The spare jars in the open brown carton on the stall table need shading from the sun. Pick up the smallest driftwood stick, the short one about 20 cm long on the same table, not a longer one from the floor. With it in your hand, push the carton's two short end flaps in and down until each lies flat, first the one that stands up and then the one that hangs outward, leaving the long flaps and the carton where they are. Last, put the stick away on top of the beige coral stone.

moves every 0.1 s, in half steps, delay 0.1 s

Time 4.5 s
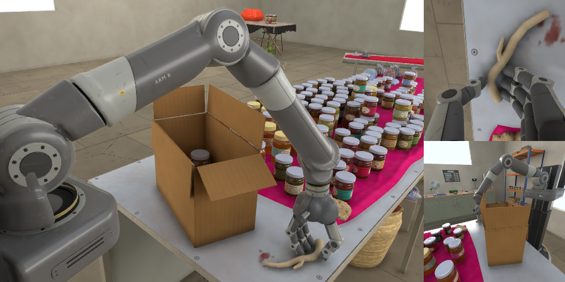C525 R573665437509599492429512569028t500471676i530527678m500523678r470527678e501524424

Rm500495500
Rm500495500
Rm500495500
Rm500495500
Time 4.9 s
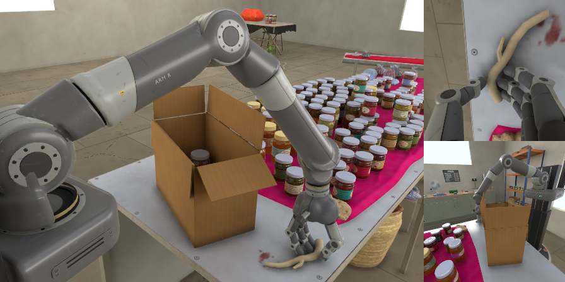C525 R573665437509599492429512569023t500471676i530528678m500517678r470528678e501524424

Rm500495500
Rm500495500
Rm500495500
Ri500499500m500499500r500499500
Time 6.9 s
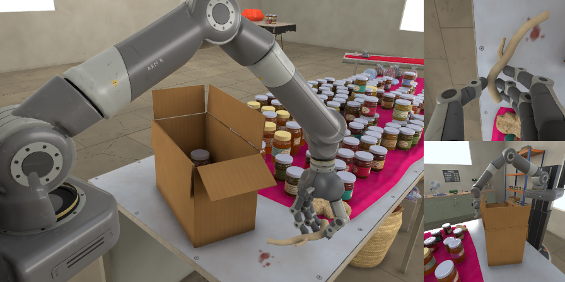C525 R574647439507599490433512574014t500474675i530526678m500511678r470525677e497515423

R518422541498534502500e485502520
R513418545495536503500
R506418550495536503500
R500418549495536503500
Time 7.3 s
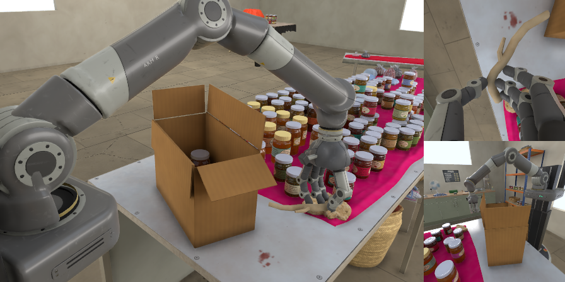C525 R578630448503599486455513588014t500474675i530526678m500511678r470525677e493515428

R492418549495536503500
R486420548496536501500
R478422551494534501500
R472424548493536503500
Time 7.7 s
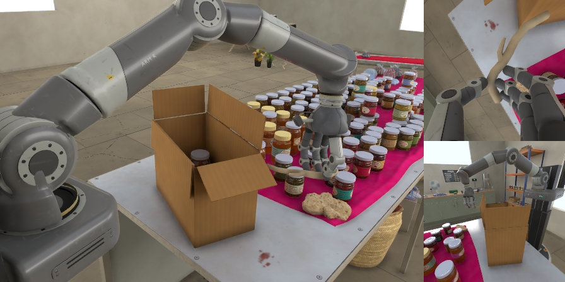C525 R576612459498599484480516597014t500474675i530526678m500511678r470525677e491516431

R466428549493536503500
R460432548494536501500
R452434547494536501500
R446436546494536501500
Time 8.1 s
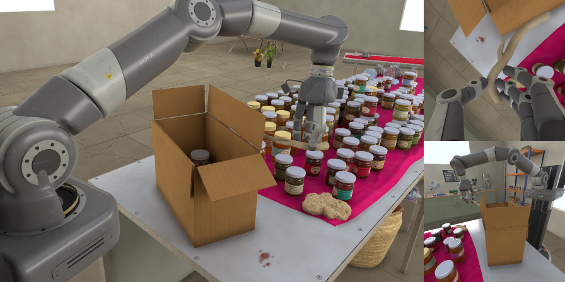C525 R568596470492598480507520598013t500474675i530526678m500511678r470525677e488517435

R442440545494536501500
R438442543493536503500
R435446542493536503500
R433450542494536501500
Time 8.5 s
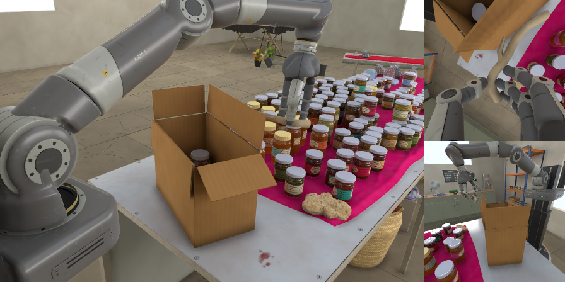C525 R555582480486597479533524591013t500474675i530526678m500511678r470525677e484516438

R429454541494534501500e466494521
R425454539492534501500e464494521
R423458538492536501500
R421462536492536501500
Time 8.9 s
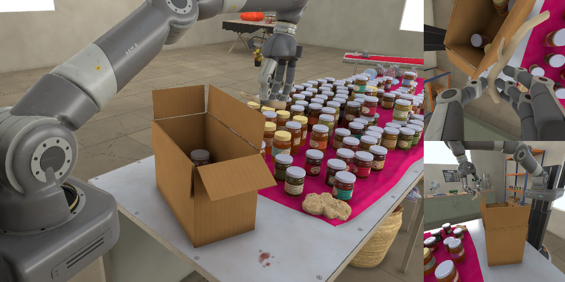C525 R539572490481596479556528578013t500474675i530526678m500511678r470525677e476514442

R420464534492534499500
R417468535492534499500
R415470535492536501500
R416472533492536501500
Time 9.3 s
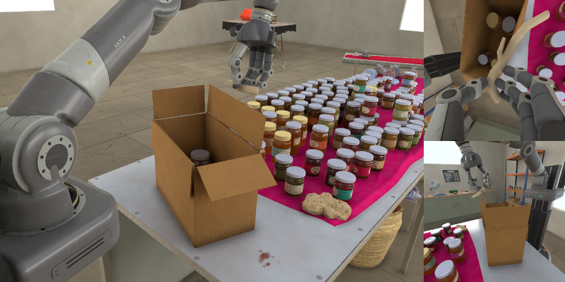C525 R521564498476595479575531558013t500474675i530526678m500511678r470525677e467510445

R416474531490534498500
R412476531490534498500
R410480530490536498500
R412482531490536498500
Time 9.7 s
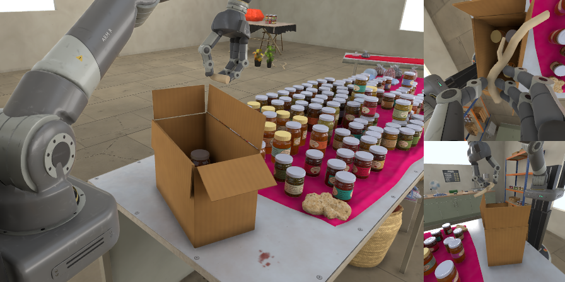C525 R502558505472594479588534533013t500474675i530526678m500511678r470525677e457506447

R412486529492534499500
R410488528490534496500e450482498
R408490528490534496500m500486494r500488497
R409494526490534496500
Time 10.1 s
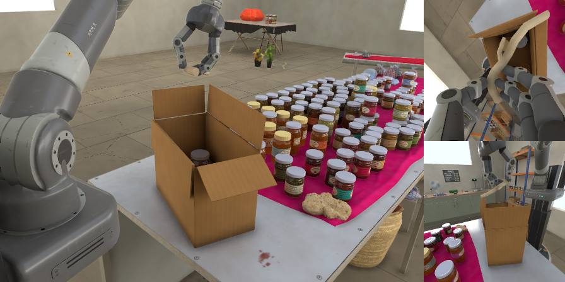C525 R482555512469593480594533506013t500474675i530526678m500511678r470525677e445503448

R409498526490534496500e447490500
R407502526490534496500
R409506524488534496500
R411512524488534496500
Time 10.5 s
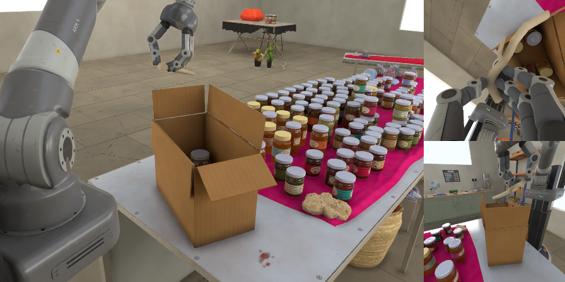C525 R462555518467593482593529479013t500474675i530526678m500511678r470525678e432501449

R409520524488534496500
R411526522488534496500
R414534519488534496500e437520504
R420542518488534496500e439524504
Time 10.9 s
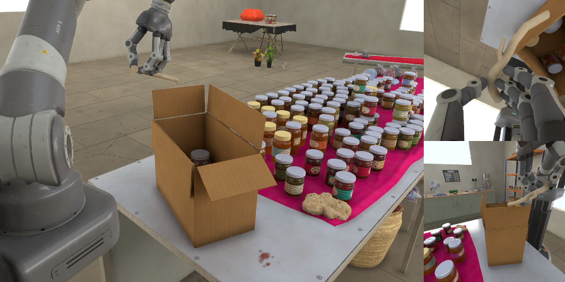C525 R442560524465592482585523453013t500474675i530526678m500511678r470525678e419505451

R433548514491530494500
R450550506493524495500
R480542485494516497500
R508530463498508500500
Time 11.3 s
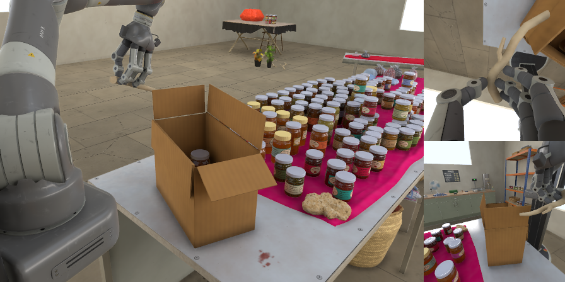C525 R429571526465592483574516435013t500474675i530526678m500511678r470525678e405511452

R525512445
R530502436
R533508434
R532522436
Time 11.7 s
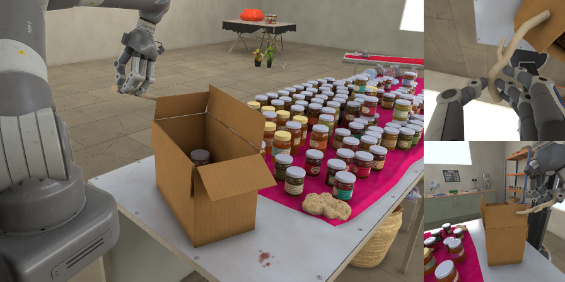C525 R434574514464592484572517433013t500474675i530526678m500511678r470525678e399507447

R529538446e479502491
R523546457
R513544472
R508534485498500498500
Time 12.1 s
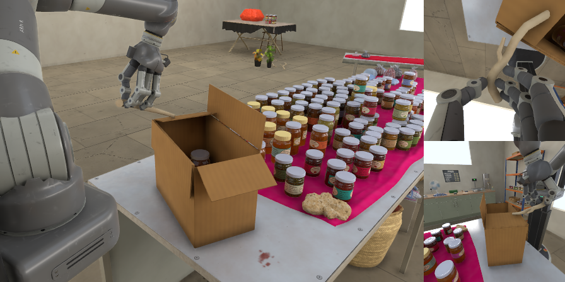C525 R439582503464592484572516433013t500474675i530526678m500511678r470525678e395506445

R506524491
R503518494
R500512498
hold
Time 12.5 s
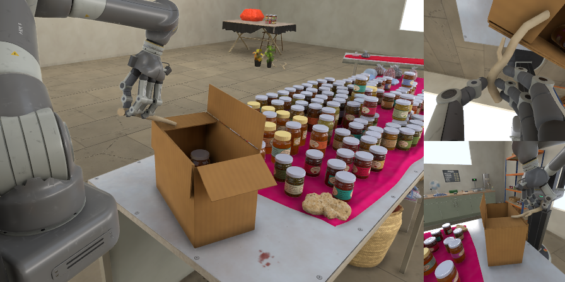C525 R440587501465592484572515433013t500474675i530526678m500511678r470525678e393508446

hold
hold
R505488493
R507474481
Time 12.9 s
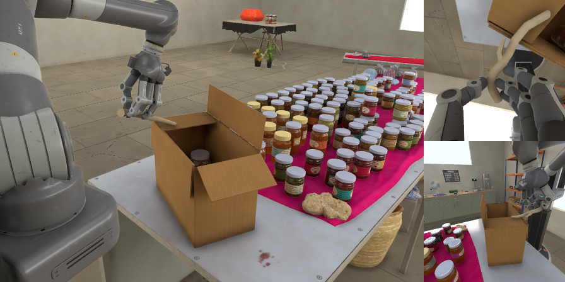C525 R440587501465592483572515433013t500474675i530525678m500511678r470525678e393509446

R512468453
R514472427
R511478409
R508484400e478458450
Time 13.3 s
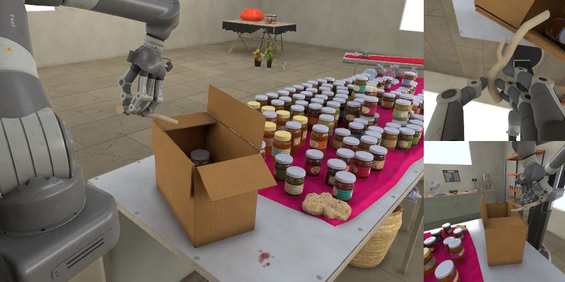C525 R443581489465592484572516433013t500474675i530525678m500511678r470525678e392501440

R503490393e474464449
R499498392
R499508392
R501516393
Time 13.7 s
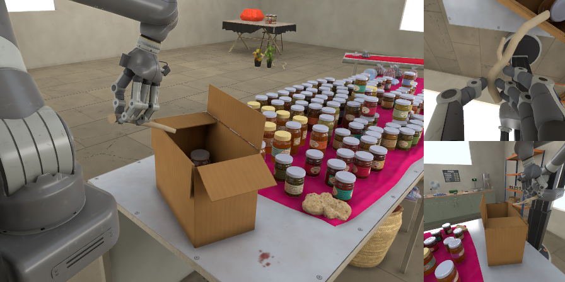C525 R443580466465592485572516433013t500474675i530525678m500511678r470525678e386493428

R505524395
R510532400
R517542406
R526550411
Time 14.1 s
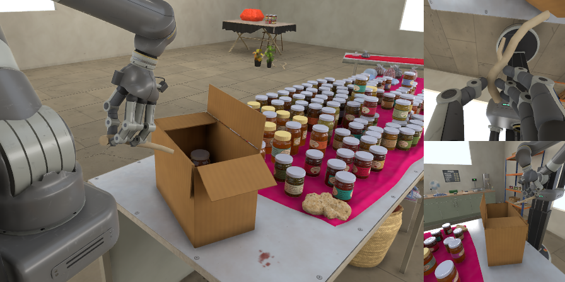C525 R444586444465592484572516433013t500474675i530525678m500511678r470525678e382489420

R539558421
R549562433498500500500e540516553
R563562445
R575560461e577526577
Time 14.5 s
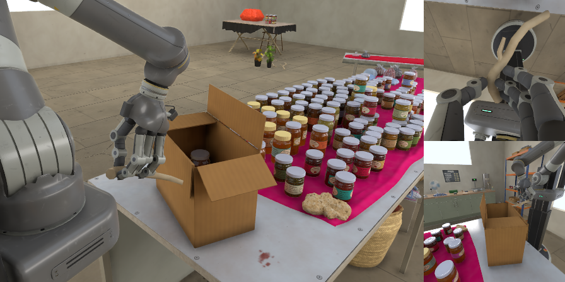C525 R452599427464592484572516433013t500474675i530525678m500511678r470525678e388490426

R587548477e584536580
R593532490e587536566
R581508501
R564482502
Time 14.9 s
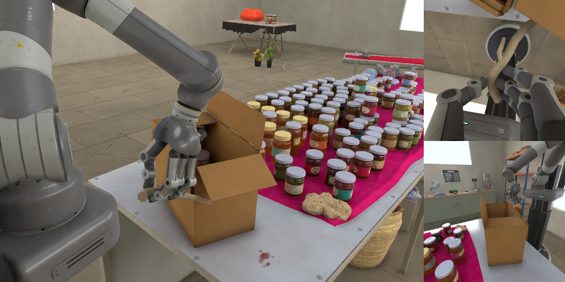C525 R471608422464592483572516432013t500474675i530525678m500511678r470525678e408496442

R537456494
R518440487
R511430482
R509428483
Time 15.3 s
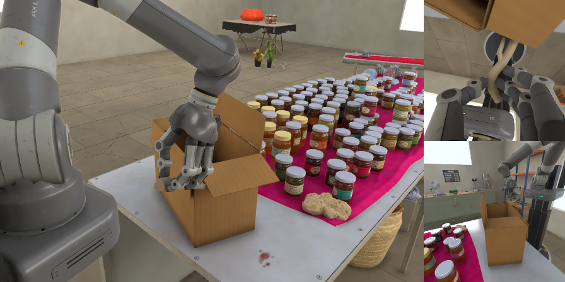C525 R479598421465592484572516433013t500474675i530526678m500511678r470525678e415492440

R503428494e484470463
R494428509
R483434528
R477444543
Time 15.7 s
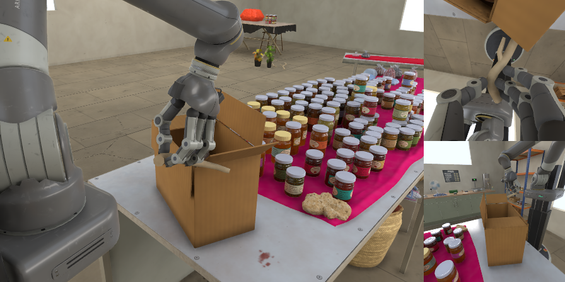C525 R479582421465592484572515433013t500474675i530526678m500511678r470525678e411485431

R473458554
R470472562
R467492566
R467508566
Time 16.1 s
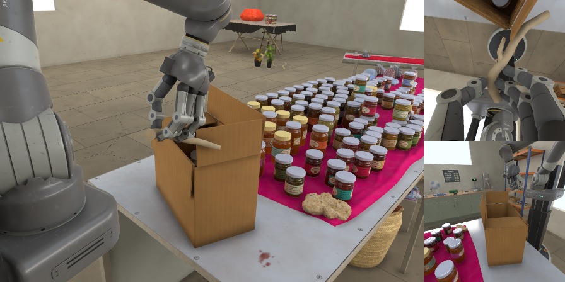C525 R473574433465592483572515433013t500474675i530526678m500511678r470525678e404484426

R470526562
R473540554
R479544541
R485542528
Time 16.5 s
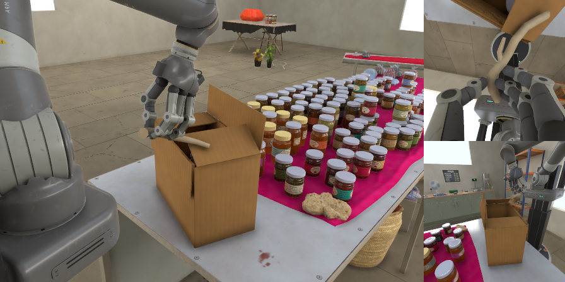C525 R467580446465592483572515433013t500474675i530525678m500511678r470525678e400489431

R492534515
R497524508
R499512504
hold
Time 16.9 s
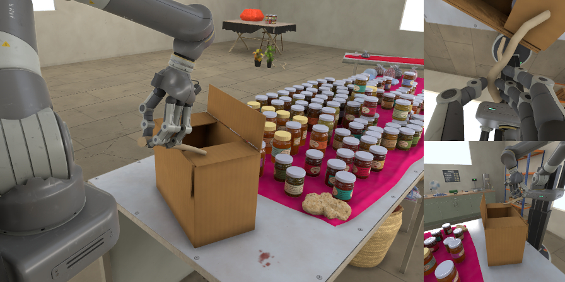C525 R465587449465592483572515433013t500474675i530525678m500510678r470524678e398494436

R500492498
R502482498
R504472499e504488490
R505466497e502486486
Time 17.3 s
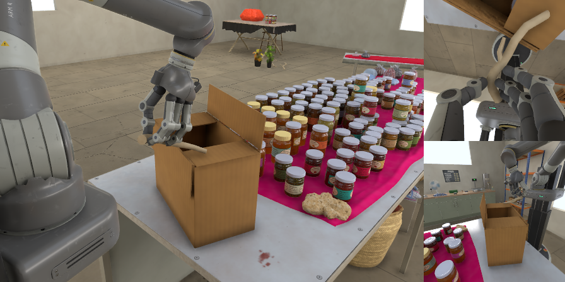C525 R465584449465592484572515432013t500474675i530525678m500510678r470525678e398493435

R503470496
R500478498
R500488500t500522492m500485493r500488496
R502496500
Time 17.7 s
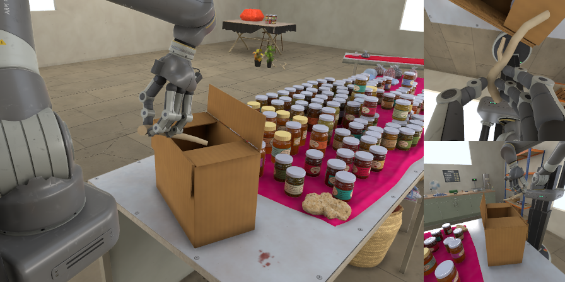C525 R466579448465592484572515433013t500474675i530525678m500510678r470525678e398490432

hold
hold
hold
Re511482483
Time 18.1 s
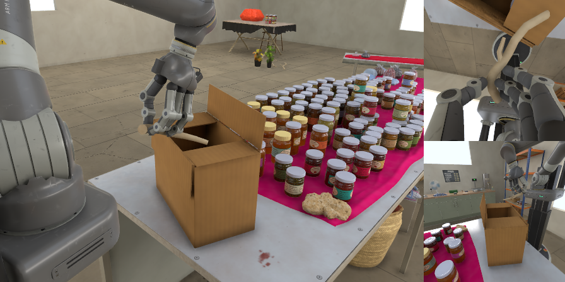C525 R466579448465592483572515433013t500473675i530525678m500510678r470524678e399490432

Re524462465
Re531456458
Re533458459
Re533462457
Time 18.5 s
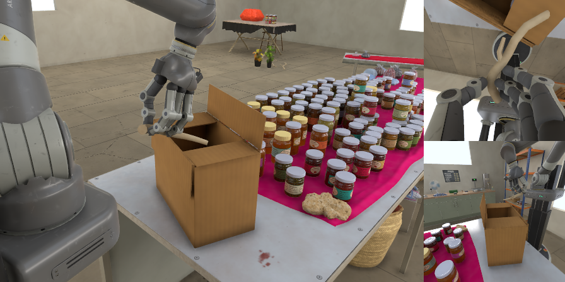C525 R466579448465592483572516433013t500473675i530525678m500510678r470524678e403484426

Re536464455
Re538466455
Re539470458
Re539472460
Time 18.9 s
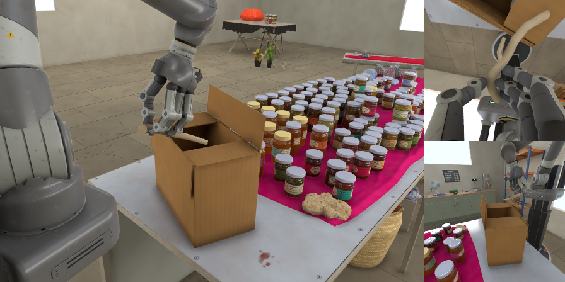C525 R466579448465592483572516433013t500473675i530525678m500510678r470524678e411476417

Re539476462
Re539478462
Re538482466
Re536486467
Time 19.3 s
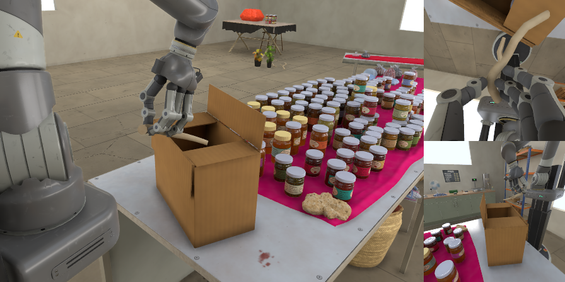C525 R466579448465592483572515433013t500473675i530525678m500510678r470524678e419470408

Re533488471
Re530490474
Re528492478
Re526494480
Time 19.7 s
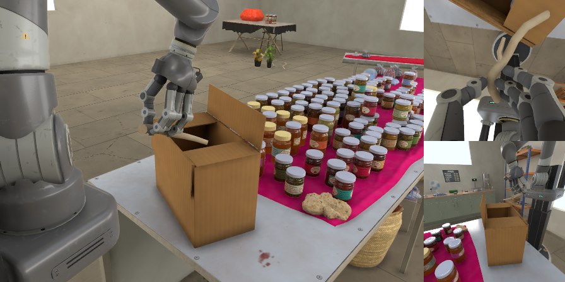C525 R466579448465592483572515433013t500473675i530525678m500510678r470524678e426467402

Re523494481
Re521496483
hold
hold
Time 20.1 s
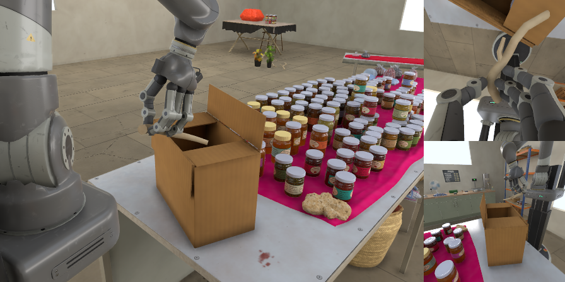C525 R466579448465592483572515433013t500473675i530525678m500510678r470524678e431466398

Re507498497
hold
hold
hold
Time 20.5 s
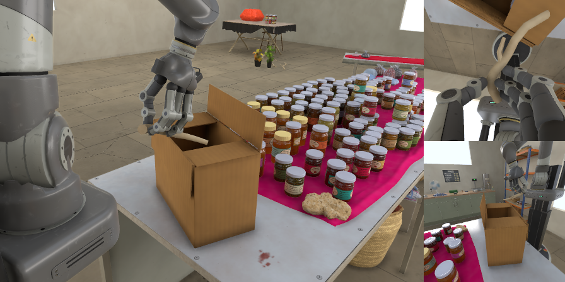C525 R466579448465592483572515433013t500473675i530525678m500510678r470524678e432466397

R514498500500502500500
R532498501500506498500
R561496500501512496500
R581496499501516494500
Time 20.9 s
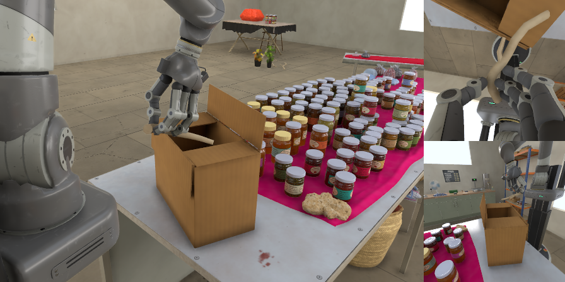C525 R471578449465592484570515430013t500473675i530525678m500510678r470524678e433466398

R598496497501520492500
R604496494501522492500
R606496493503522492500
R607498491503520492500
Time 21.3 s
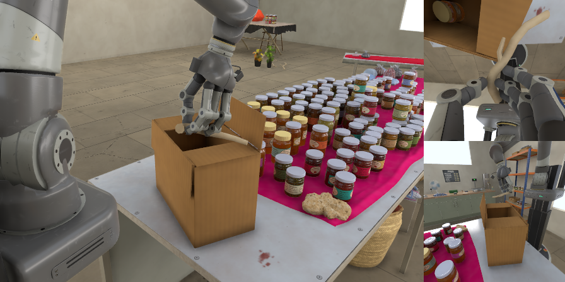C525 R492577448468594490559512420013t500473675i530525678m500510678r470524678e438469406

R607500491503520492500
R606502493503522492500
R604504494503522492500
R606508495504522490500
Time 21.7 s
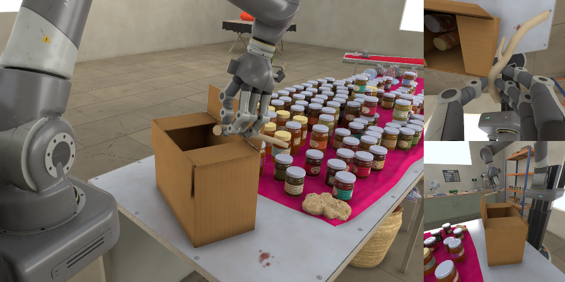C525 R516577446471596497546511412013t500473675i530525678m500510678r470524678e448475415

R605514501504522490500
R604518507506522491500
R601526514506520491500
R596532523506520491500
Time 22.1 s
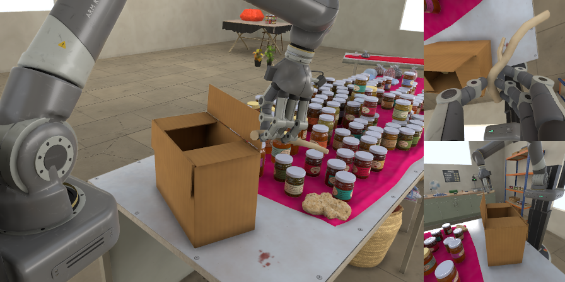C525 R539581446477597504532512406013t500473675i530525678m500510678r470524678e461484422

R590540535506522491500
R584546544508522491500e552564533
R577552551508522491500
R570556556508522491500
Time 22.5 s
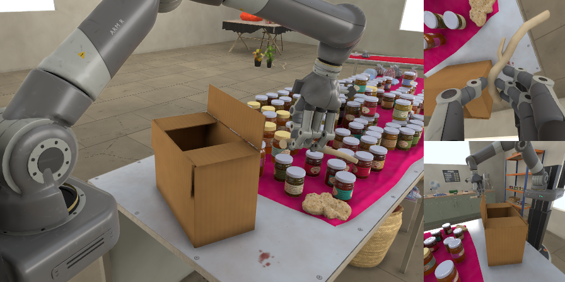C525 R559590453483598511517514402013t500473675i530525678m500510678r470524678e475497429

R563560561508522491500
R559564564508522491500
R554566565508520491500
R550568567510520489500
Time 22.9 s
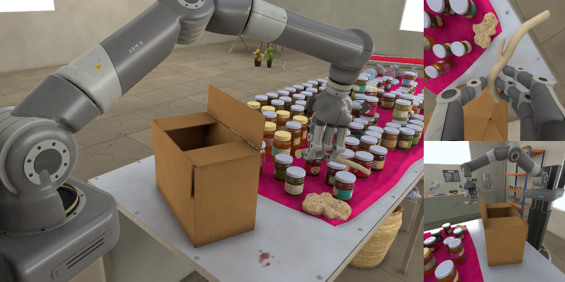C525 R574604466490598517502517401013t500473675i530525678m500510678r470524678e485513434

R546570566510522489500
R544572566509522491500
R543576563509522491500
R541578561509522491500i500488497m500486493r500488496
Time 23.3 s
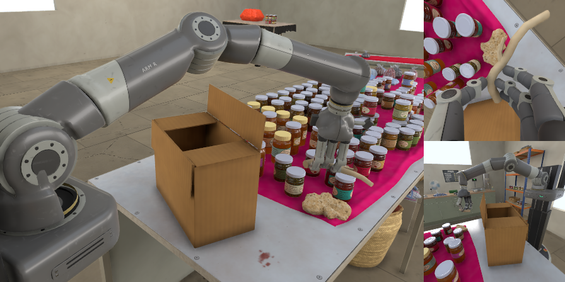C525 R584619479498597523488522403013t500473675i530525678m500510678r470524678e492528437

R536574556509520491500
R531568549509516491500
R525552536507514493500
R514534525505510495500
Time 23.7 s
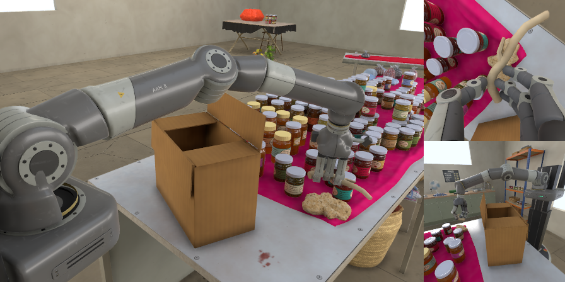C525 R592635490506596528477528407013t500473675i530525678m500510677r470524678e498545437

R506514513
hold
R500500502502500498500
hold
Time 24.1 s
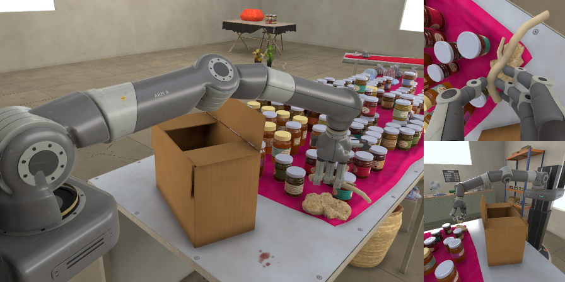C525 R594638492508595529474530408013t500473675i530525678m500510677r470524678e499549436

hold
hold
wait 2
Re503492494
Re510486487
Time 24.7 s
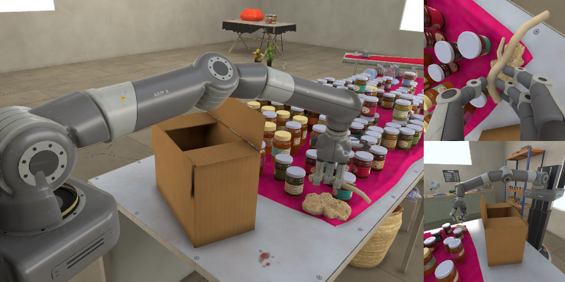C525 R594638493509595529475531408013t500473675i530525678m500510677r470524678e499549437

Re511482483
Re510486485
Re510488485
Re511488483
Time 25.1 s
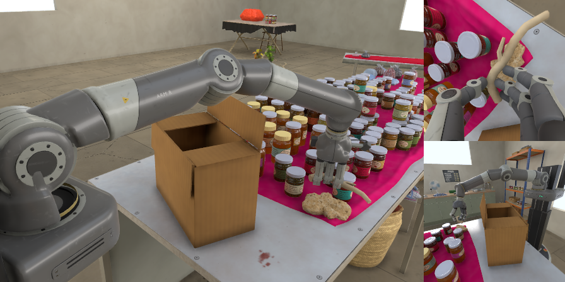C525 R594638493509595530475531408013t500473675i530525678m500510677r470524678e501546434

Re511488483
Re511490483
Re508492485
hold
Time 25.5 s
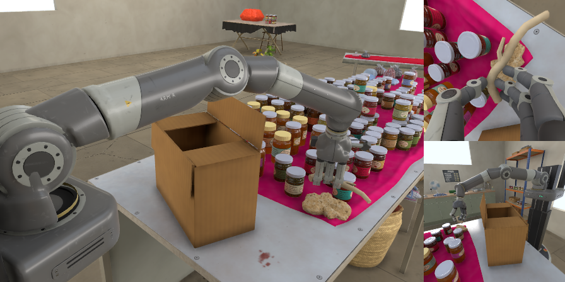C525 R594638493509595530475531408013t500473675i530525678m500510677r470524678e503543430

hold
hold
R501514504
R505530509
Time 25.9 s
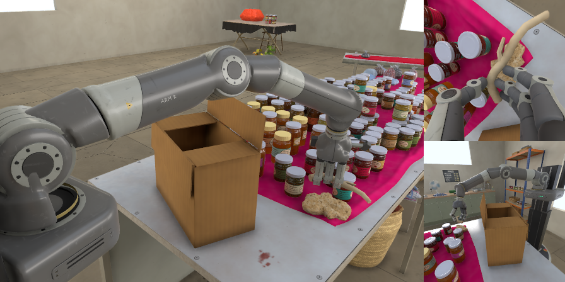C525 R594638493509595529475531408013t500473675i530525678m500510677r470524678e504543429

R508548511
R510552514
R509546509
R503532507
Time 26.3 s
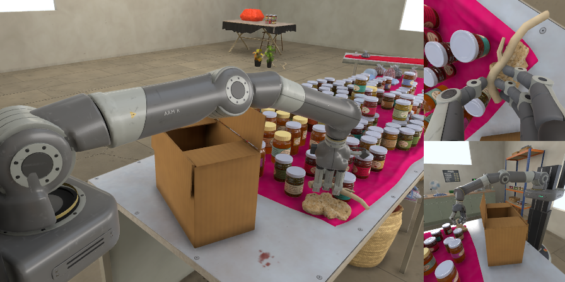C525 R595647495509595529475530408013t500473675i530525678m500510677r470524678e506555429

R502520502
R502512500
hold
R500502500
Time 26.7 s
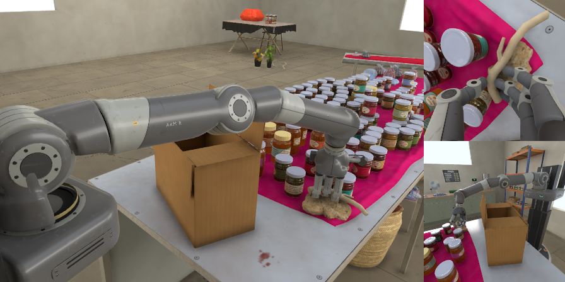C525 R596653496509595529475531408013t500473675i530525678m500510677r470524678e507562427

hold
hold
Rt500518494i500491497m500490495r500491497
Rt500506498i500497499m500496498r500497499
R500498500t500499500i500501500m500501500r500501500
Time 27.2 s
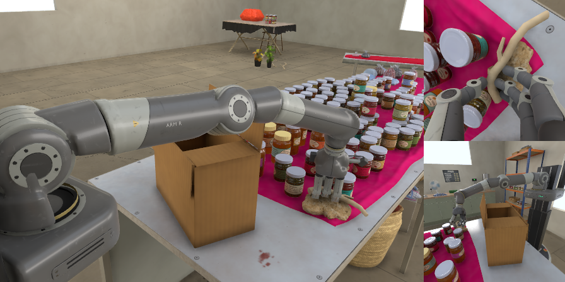C525 R596653496509595529475531408013t500473675i530525678m500510677r470524678e507562427

Rt500498500i500502500m500502500r500502500
Rt500497500i500503500m500503500r500503500
Rt500497500i500503500m500503500r500503500
hold
